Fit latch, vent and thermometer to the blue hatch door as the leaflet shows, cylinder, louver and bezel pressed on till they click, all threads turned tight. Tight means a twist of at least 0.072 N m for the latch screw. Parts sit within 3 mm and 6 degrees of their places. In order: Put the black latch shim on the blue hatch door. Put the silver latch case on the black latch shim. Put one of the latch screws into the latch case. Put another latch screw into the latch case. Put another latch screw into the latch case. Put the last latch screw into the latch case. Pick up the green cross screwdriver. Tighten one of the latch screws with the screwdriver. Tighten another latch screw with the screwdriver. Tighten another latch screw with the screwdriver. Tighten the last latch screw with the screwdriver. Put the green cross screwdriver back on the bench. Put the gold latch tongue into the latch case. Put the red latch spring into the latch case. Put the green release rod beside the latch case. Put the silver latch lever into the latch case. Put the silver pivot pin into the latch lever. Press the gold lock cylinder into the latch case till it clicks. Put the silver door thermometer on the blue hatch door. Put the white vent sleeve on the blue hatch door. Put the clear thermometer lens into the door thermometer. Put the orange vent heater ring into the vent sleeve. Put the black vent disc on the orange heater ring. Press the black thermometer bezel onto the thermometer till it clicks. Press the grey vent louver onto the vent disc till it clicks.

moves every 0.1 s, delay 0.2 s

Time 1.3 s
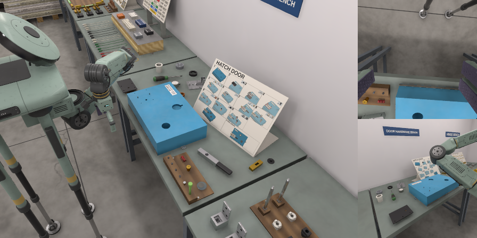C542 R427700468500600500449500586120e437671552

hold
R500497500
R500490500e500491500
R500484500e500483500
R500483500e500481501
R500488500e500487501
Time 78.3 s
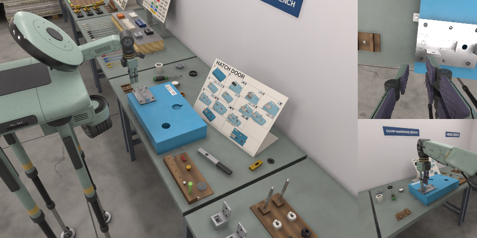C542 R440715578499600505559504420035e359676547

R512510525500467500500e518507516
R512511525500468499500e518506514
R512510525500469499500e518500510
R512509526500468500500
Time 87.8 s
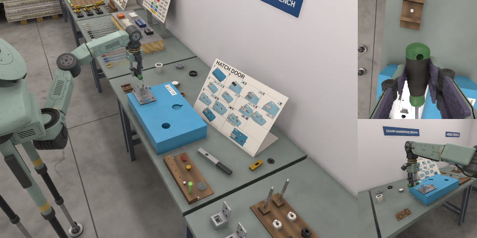C542 R443717594495600508584500554032e372673540

R513492478503532500500e492502501
R512492479504531500500e491508504
R511493482510529499500e485505503
R512493482515528497500e479507503
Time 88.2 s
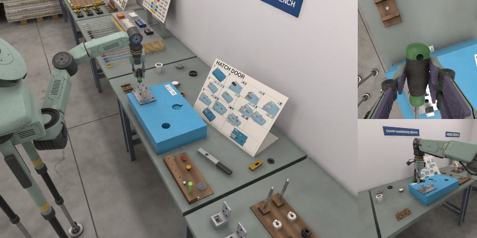C542 R449713583500599514600500501032e367672540

R511492482517527495500e475510503
R511492483518526493500e474520506
R511493483517526491500e472523506
R512493483515526489500e470521503
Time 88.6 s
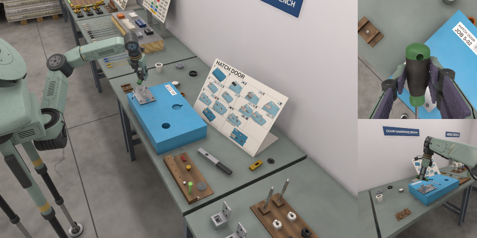C542 R454710576513594531593500463032e360675541

R512492482514527488500e468522501
R512492482513526487500e469528501
R511493485510523487500e476532502
R509494487508520489500e479530501
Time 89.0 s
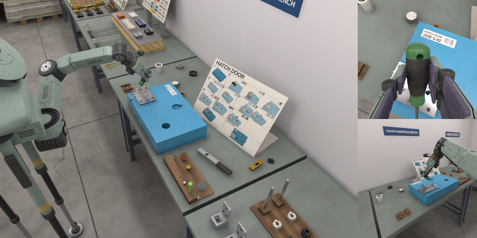C542 R459706567546578543568500427032e344687542

R506496491505514492500e486522500
R504498494502509494500e492516500
Re498510501
R500500500500501499500
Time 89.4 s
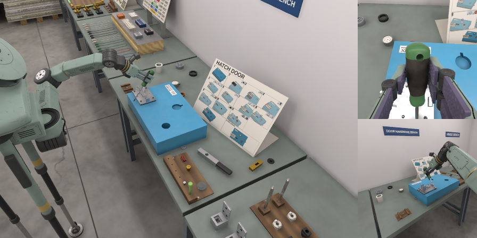C542 R463704562567565535546501411032e337698543

R500500500
hold
R500499500
R498493499
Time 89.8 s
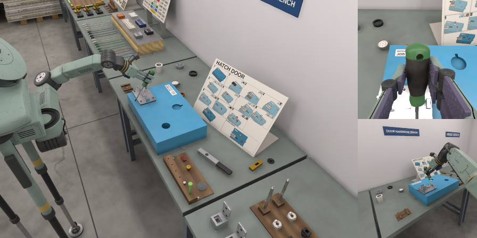C542 R463704561569564534544500410032e337699543

R497486498501500499500
R495486498505500490500
R494488497510500480500
R492491495513500475500
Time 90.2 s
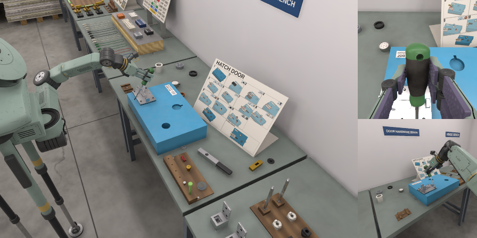C542 R462699561572559536545500411032e335700542

R492492494513500474500
R492494494511500477500
R493495495509500482500
R495497496506500488500
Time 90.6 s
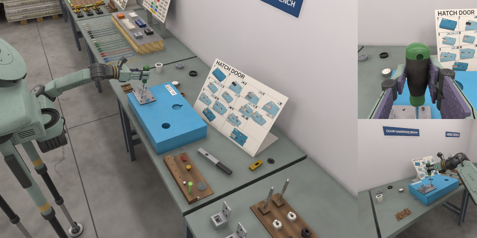C542 R458696559587521544545500411032e324724537

R497498498504500492500
R499499499502500496500
R500500500501500499500
hold
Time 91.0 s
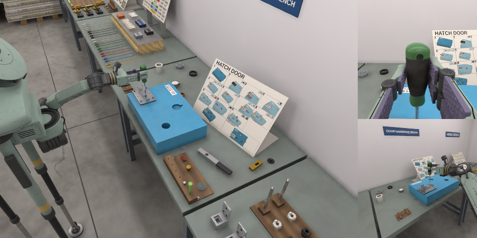C542 R457695558589506545545500411032e324736534

hold
R500501500
R500503500
R500505500500501501500
R500505500
